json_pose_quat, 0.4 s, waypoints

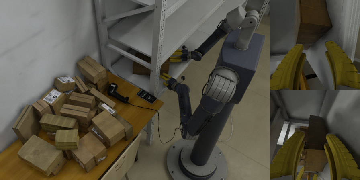R 516 -433 15, 89 44 -5, -3 -6 -100, 54. L 463 -183 -1, 80 -49 -35, -44 -8 -89, 55. Camera 44 1141 1445, 30 -58 -76, -89 -45 0
{"right": {"position": [0.516, -0.433, 0.015], "rotation": [0.577, -0.624, 0.371, -0.374], "gripper": 0.054}, "left": {"position": [0.463, -0.183, -0.001], "rotation": [0.200, -0.504, 0.648, -0.534], "gripper": 0.055}}

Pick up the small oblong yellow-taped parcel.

{"right": {"position": [0.477, -0.423, 0.029], "rotation": [0.572, -0.633, 0.340, -0.395]}, "left": {"position": [0.409, -0.141, 0.004], "rotation": [0.330, -0.311, 0.697, -0.555], "gripper": 0.053}}
